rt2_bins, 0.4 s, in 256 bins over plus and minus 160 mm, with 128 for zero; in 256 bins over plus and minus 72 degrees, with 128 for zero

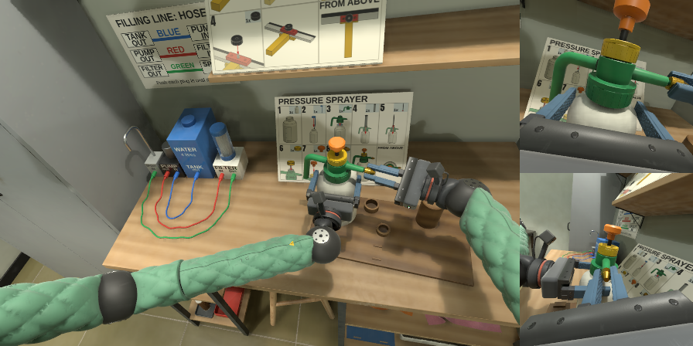R 806 -400 239, 22 98 0, 88 -20 43, 16. L 821 -315 183, 100 -1 1, -1 -100 0, 104. Base. Camera 276 -404 842, 59 35 -73, 31 -93 -19

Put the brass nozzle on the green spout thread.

0 129 128 127 151 207 138 254 128 128 128 128 128 128 46 128 128 128
